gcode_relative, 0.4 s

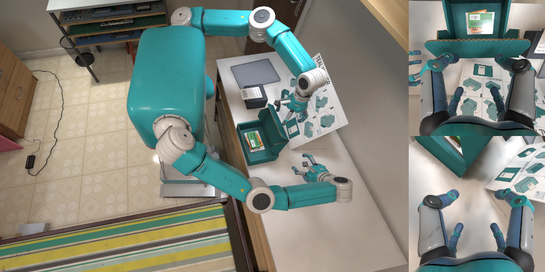R 566 -243 136, -11 64 -76, 99 16 0, 84, tips 0 -49 123, 48 0 123, 0 49 123, -49 0 123. L 485 -55 263, -1 0 -100, -83 55 1, 83, tips 0 48 123, 49 0 123, 0 -48 123, -48 0 123. Base. Camera 135 -542 1014, -1 46 -89, 100 0 -1

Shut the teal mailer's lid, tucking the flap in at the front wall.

T1 G91 G1 X-0.7 Y8.7 Z-5.0 A-0.2 B0.0 C0.2 S84.7
T2 G91 G1 X-1.6 Y0.1 Z-5.0 A-0.1 B-0.1 C0.3 S83.2
